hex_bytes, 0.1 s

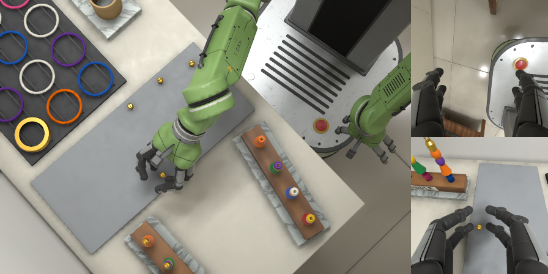R -102 1306 110, -41 77 -49, -76 0 65, 22, tips 18 -19 147, 18 19 147, -18 19 147, -18 -19 147. L 427 1753 245, 18 98 -10, -79 20 57, 126, tips 18 74 147, 18 -74 147, -18 -74 147, -18 74 147. Base. Camera 2146, 0 99 14, 100 0 0

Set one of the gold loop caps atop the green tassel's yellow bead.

7D97FA82E800800800D34800800800800800800800800800800800800800800800800800800000800800800800800800800800800800800800800800800
